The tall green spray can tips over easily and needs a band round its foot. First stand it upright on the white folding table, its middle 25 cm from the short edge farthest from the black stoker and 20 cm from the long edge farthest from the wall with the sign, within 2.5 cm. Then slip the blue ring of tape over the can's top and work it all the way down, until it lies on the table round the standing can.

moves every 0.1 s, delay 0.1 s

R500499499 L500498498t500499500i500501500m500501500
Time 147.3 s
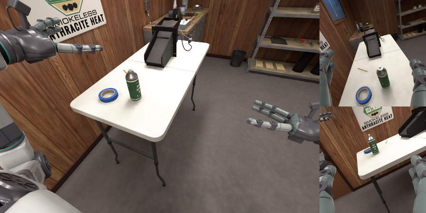C545 R571587326421507561560531574126t500425646i512574647m488574647e593631210 L436532356539517591584533458126t500575645i512426647m488426647e386611293

L502504503497499500500t500494500i500506500m500506500
L505513510493498500500t500488500i500512500m500512500
L508523518488497501500t500488500i500512500m500512500
L511531526484496501500t500490500i500510500m500510500
L513537531481495501500t500498501i500502501m500502501
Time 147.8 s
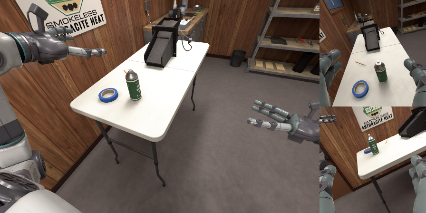C545 R571587326421507561560531574126t500425646i512574647m488574647e593631210 L438540362535530589586528456107t500563646i512438647m488438647e384609293

L513540532479494501500t500486502i500511502m500511502e490480511
L513539532479494501500t500502500i500502500m500502500
L513539532480494501500t500500499i500501499m500501499
L512539532480494501500t500498499i500502499m500502499e498477519
L512539532480494501500t500480500i500514500m500514500e505480523
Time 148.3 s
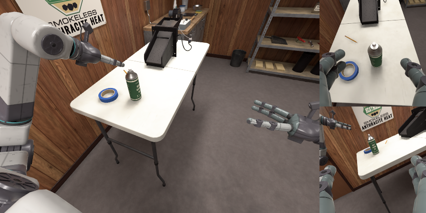C545 R571587326421507561560531574126t500425646i512574647m488574647e593631210 L446566382524565572590511459097t500558646i512444647m488444647e379595301

L513538531481495500500t500496500i500503500m500503500e513485525
R501498498 L513536531481495500500t500506499i500495499m500495499e520492526
L511529525485496501500i500490499m500490499e522497523
L508521517489497501500e519500517
R500499498 L505512508494498500500
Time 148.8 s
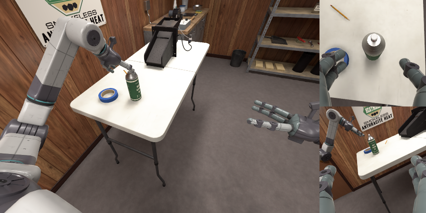C545 R571588326421507561560531574126t500425646i512574647m488574647e593631209 L451584395518584551594502465096t500558646i512444647m488444647e386591311

L502503502
L500498499500500500500
hold
Lt500499500i500501500m500501500
L502504501t500493500i500505500m500505500
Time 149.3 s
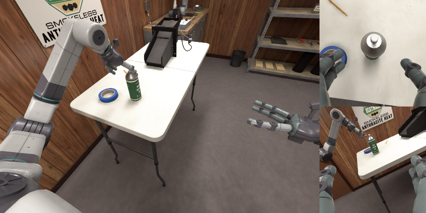C545 R571588326421507561560531574126t500425646i512574647m488574647e593631209 L452586397518586548594500466099t500558646i512442647m488442647e389591314

L503512506t500494500
L505521511t500496500i500505500m500505500
L506528515i500505500m500505500
L507529515i500505500m500505500e509512500
L506525513t500499500e510511501
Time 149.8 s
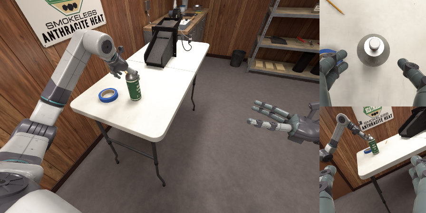C545 R571588326421507561560531574126t500425646i512574647m488574647e593631209 L454597403517586548594500466087t500553646i512449646m488449646e390593313

L505519510501501500500t500497500
L504513506t500496500
L502506503t500496500i500504500m500504500
L501501500t500488500i500511500m500511500
Lt500499500i500502500m500502500
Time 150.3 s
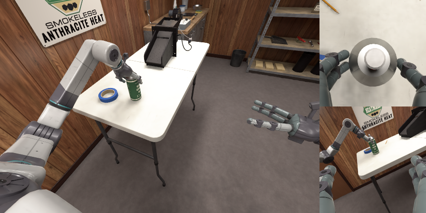C545 R571587326421507561560531574126t500425646i512574647m488574647e593631209 L456605408518586548594500465079t500549646i512453646m488453646e393597313

Li500497500m500497500
L500498499
hold
hold
L501496498
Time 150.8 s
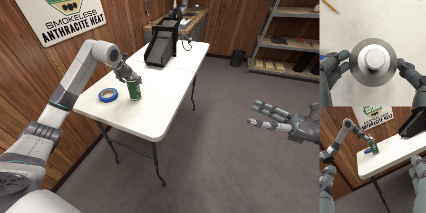C545 R571587326421507561560531574126t500425646i512574647m488574647e593631209 L456605408518586549594500465079t500548646i512452647m488452647e393597313

hold
hold
L500498498t500499500i500501500m500501500
L500499498500499500500t500495500i500505500m500505500
L500501499499499500500
Li500505500m500505500
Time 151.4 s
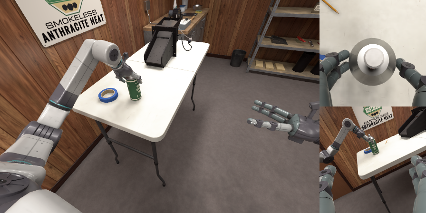C545 R571587326421507561560531574126t500425646i512574647m488574647e593631209 L456605407518586549594500466077t500547646i512453646m488453646e393597313

Li500505500m500505500
L500498498t500496500i500505500m500505500
Lt500496500i500505500m500505500
Lt500496500i500505500m500505500
Lt500495500i500505500m500505500
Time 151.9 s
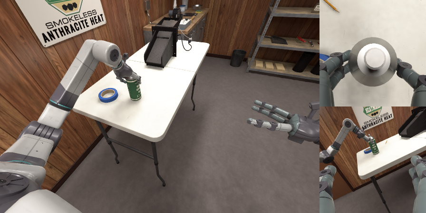C545 R571587326421507561560531574126t500425646i512574647m488574647e593631209 L456605407518586548594500466064t500541646i512460647m488460647e393597313

Lt500495499
Lt500481496i500514498m500514498
Lt500468491i500524495m500524495
L500496499t500465488i500527493m500527493
L500489499t500464488i500529493m500529493
L500480499i500529492
L500477498
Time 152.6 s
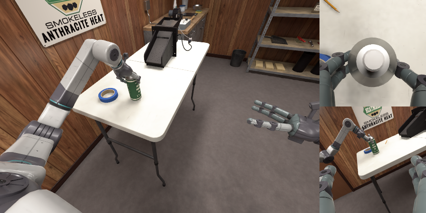C545 R571587326421507561560531574126t500425646i512574647m488574647e593631209 L456604407517586548594500466057t500537645i512463647m488463646e393596313

L500480497
L501486497
Le505502502
hold
L500498499
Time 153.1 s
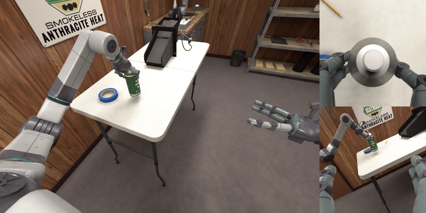C545 R571587326421507561560531574126t500425646i512574647m488574647e593631209 L456597407518586548594500466057t500537645i512463647m488463647e395594316

L502497499501501500500
L512497501500505500500
L523498503500511500500
L532500505500517500500
L534503505500519501500
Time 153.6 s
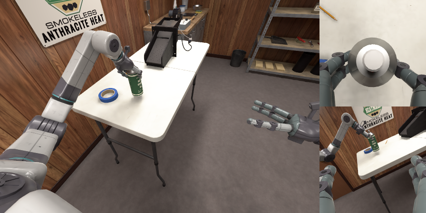C545 R571587326421507561560531574126t500425646i512574647m488574647e593631209 L461598408521586546591500458057t500537645i512463647m488463647e398594318

L525509503499512501500
L515513501500505500500
L506513499e506509498
L501509498
L500504498
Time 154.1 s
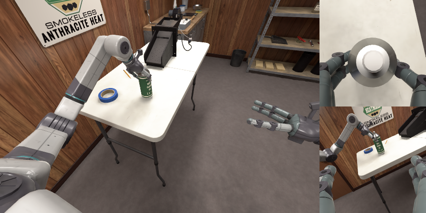C545 R571587326421507561560531574126t500425646i512574647m488574647e593631209 L472604410529587541581500442057t500537645i512463646m488463647e404596320

hold
hold
hold
L500499498500499500500t500473493i500523495m500523495
L500499498500498500500t500491499i500508499m500508499
Lt500501500i500499500m500499500
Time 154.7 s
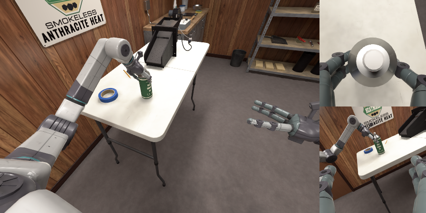C545 R571587326421507561560531574126t500425646i512574647m488574647e593631209 L472605410529586541582500443057t500538645i512463647m488463646e404597319

L500498498t500501500i500499500m500499500
L499494497t500501500i500498500m500498500
L497488494t500501500i500498500m500498500
L494479489t500505500i500495500m500494500
L490471485t500512500i500489500m500490500
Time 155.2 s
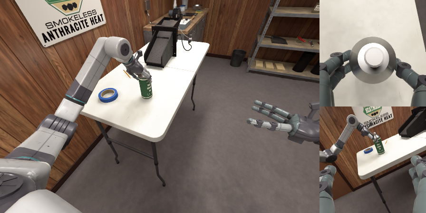C545 R571587326421507561560531574126t500425646i512574647m488574647e593631209 L471603409528587541583500444063t500541645i512460647m488461647e403596319

L481467483501500499500t500516500i500484500m500485500
L471470483503498499500t500517500i500482500m500483500e479494491
L460485489506495498500t500514501i500482500m500482500e470501479
L452500495508492497500t500518500i500483500m500481500e464505469
L448507497509490496500t500516500i500487500m500487500e463507462
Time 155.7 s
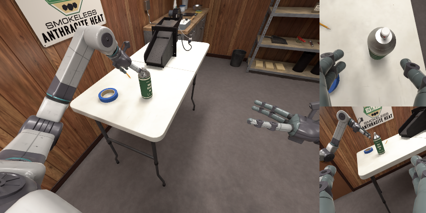C545 R571587326421507561560531574126t500425646i512574647m488574647e593631209 L459591403528584547584501446103t500560646i512439647m488441647e392593315

L448510497510490496500t500510499m500491499e469511459
L451514498511490496500i500497500m500497500e478518458
L454519500512488496500e489527458
L458525502513487496500e499534457
L461530503514486496500e507536457
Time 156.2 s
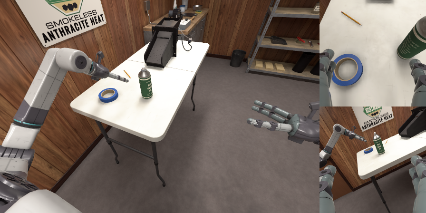C545 R571587326421507561560531574126t500425646i512574647m488574647e593631210 L431598403524570567593503464126t500574645i512426647m488426647e378602292

L466534504514485496500
L472534504514486496500
L481527504511489497500
L489518502508493498500
L495508501
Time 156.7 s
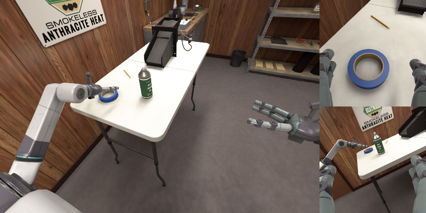C545 R571587326421507561560531574126t500425646i512574647m488574647e593631210 L414614407510550586599501488126t500575645i512426647m488426647e383619272

L499503499501499499500
L501498499
hold
hold
hold
L501508503e506504502
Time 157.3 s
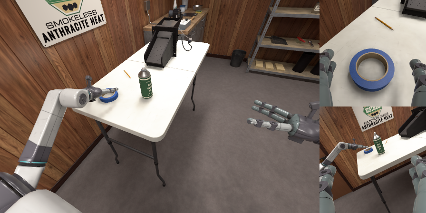C545 R571587326421507561560531574126t500425646i512574647m488574647e593631210 L413617407508547588600499491126t500575645i512426647m488426647e385621270

L501518507
L502524510501500501500
L502523510
L502519507
L501513504
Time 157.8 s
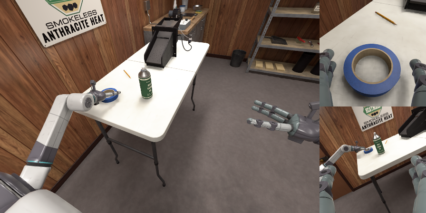C545 R571588326421507561560531574126t500425646i512574647m488574647e593631210 L413627412508547588600500491126t500575645i512426647m488426647e388622271

L501506502
L500500500
hold
hold
Lt500496501i500503500m500503500
Lt500491501i500509500m500508500
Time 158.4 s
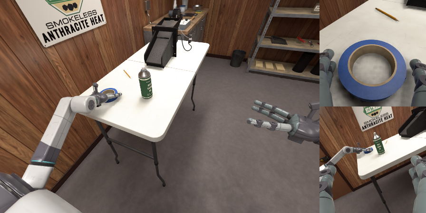C545 R571588326421507561560531574126t500425646i512574647m488574647e593631210 L413631413508547588600500491126t500575645i512426647m488426647e388623271

Lt500487500i500512499m500511499
Lt500489499i500510499m500510499
Lt500492499i500510499m500510499
Lt500496502i500503501m500504501
Lt500486504i500512502m500515503
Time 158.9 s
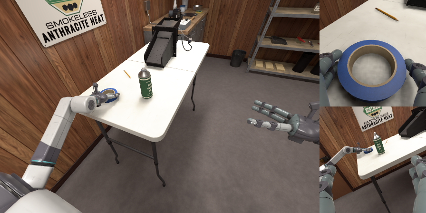C545 R571588326421507561560531574126t500425646i512574647m488574647e593631210 L413631413508547588600500491106t500563645i512441646m488438646e388623271

Lt500470503i500522502m500526503
L500497499t500464501i500526501m500530502
L500491499t500464499i500523499m500534500
L500483499t500461496m500537499
L501476499i500521498
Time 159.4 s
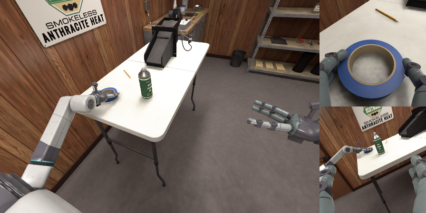C545 R571588326421507561560531574126t500425646i512574647m488574647e593631210 L413629413508547588600500491099t500560647i512449648m488438647e388623272

L501474498m500538499e499497508
L501476498t500463497
L500482499
L500489499
hold
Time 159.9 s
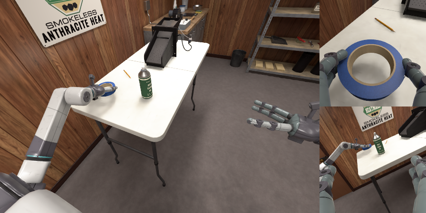C545 R571587326421507561560531574126t500425646i512574647m488574647e593631210 L413618413508547588600500491099t500559646i512448648m488438647e387621274

hold
hold
L507489498500501500500
L515478498500503500500
L522467498500504500500
L527460497500506500500e499491520
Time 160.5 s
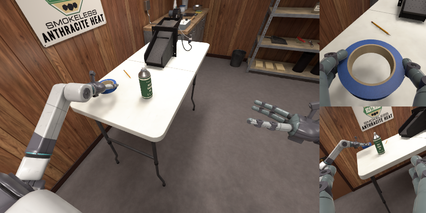C545 R571587326421507561560531574126t500425646i512574647m488574647e593631210 L417613413510547588599500488099t500559646i512448648m488438647e386619276

L530456497500507500500e500489524
L531455497500507500500e499486527
L532454497500507500500e500484529
L533456497500507500500e502483529
L537459497500508500500e504482530
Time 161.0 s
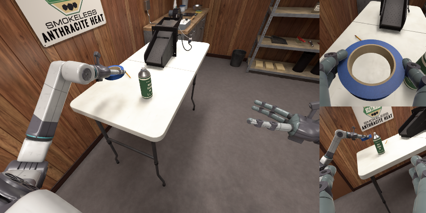C545 R571587326421507561560531574126t500425646i512574647m488574647e593631210 L434590412521547586597500476099t500559646i512448648m488438647e385613289

L540465497500508500500e507484529
L545473496500507500500e512488527
L549481496501507500500e517493525
L549490496501507500500e520498521
L547496496500506499500e521500518
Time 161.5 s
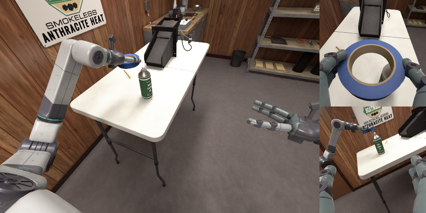C545 R571588326421507561560531574126t500425646i512574647m488574647e593631210 L458576411532547582593501463099t500559646i512448648m488438647e390605304

L536498497500505499500e518501513
L525499497
L512499497500502500500
hold
hold
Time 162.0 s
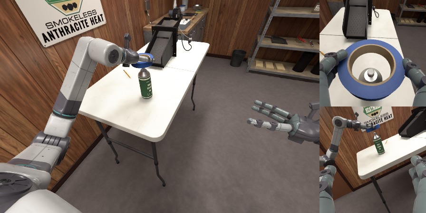C545 R571587326421507561560531574126t500425646i512574647m488574647e593631209 L472576410537547580591500458099t500559646i512448648m488438647e398606310

L500509499
L500522500
L500530500
L500533499501500500500m500539499e499515484
L500533498e500515484
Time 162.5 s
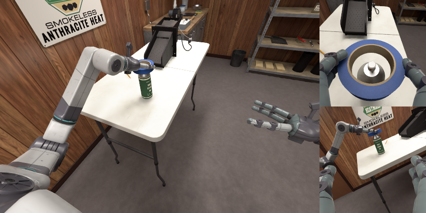C545 R571587326421507561560531574126t500425646i512574647m488574647e593631209 L472588410537547580591500458099t500559646i512448648m488438647e396610304

L500534498e500513485
L500533499e500511486
L500534499e500510486
L500534498e500510487
L500535498e501510487
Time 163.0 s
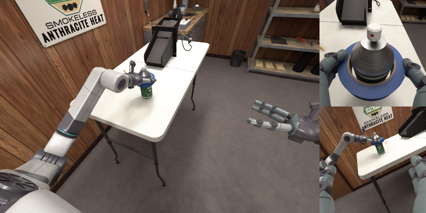C545 R571587326421507561560531574126t500425646i512574647m488574647e593631210 L472606410537547580591500458099t500559646i512448648m488438647e395615297

L500534499
L500534499
L500533498
L500529498
L500521499
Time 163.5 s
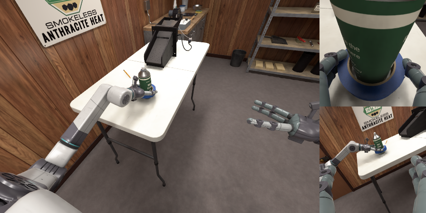C545 R571587326421507561560531574126t500425646i512574647m488574647e593631210 L472625410537547580591500458099t500559646i512448648m488438647e395620290

L500513499
L500505498
hold
hold
L500498499
Lt500472500i500516499m500530501
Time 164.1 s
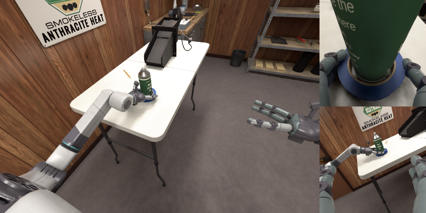C545 R571587326421507561560531574126t500425646i512574647m488574647e593631210 L472630410537547580591500458099t500559646i512448648m488438647e395621288

L501498499500499500500t500490501i500505500m500510501
Lt500501500i500499500m500499500
L500498499500499500500t500501500i500498500m500499500
Lt500502500i500498500m500499500
Lt500502500i500497500m500498500
L500498498t500506500i500491500m500495501
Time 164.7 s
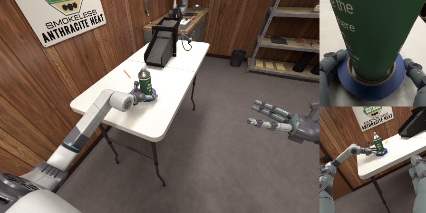C545 R571587326421507561560531574126t500425646i512574647m488574647e593631210 L472630410536547581591500459103t500562646i512447648m488436646e396621288

L499495496t500510499i500482499m500490500
L497490493t500509500i500478498m500492500e499500498
L495482488500501500500t500508500i500486499m500496500e494498496
L493475482i500495499e488495494
L489470475e483493490
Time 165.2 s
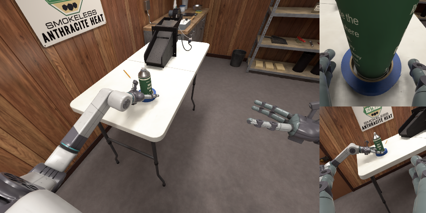C545 R571587326421507561560531574126t500425646i512574647m488574647e593631209 L471627407537547580591500458126t500573646i512425646m488426646e394621287

L487468470i500501500e482493487
L487470470e483493486
L488473472e485493488
L491478479e489495491
L494486486
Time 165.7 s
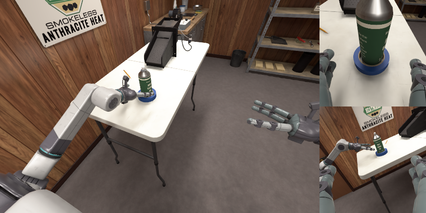C545 R571587326421507561560531574126t500425646i512574647m488574647e593631210 L464610392537547580591500458126t500576646i512426646m488426647e384617279

L497492493
hold
hold
hold
hold
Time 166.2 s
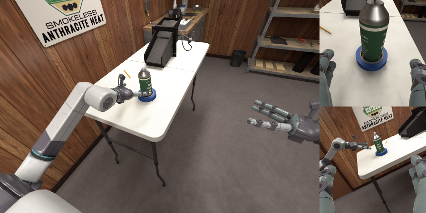C545 R571587326421507561560531574126t500425646i512574647m488574647e593631210 L463608390537547580591500458126t500576646i512426646m488426647e383616278

hold
hold
hold
hold
hold
